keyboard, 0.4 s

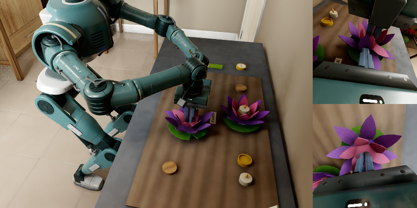R 114 658 694, -2 100 0, -97 -1 26, 5. L 135 657 743, -17 50 -85, -98 1 20, 0. Base. Camera 1472, 0 65 76, 100 1 0

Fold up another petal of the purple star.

R> f5 x5 L> d21 r3 w38
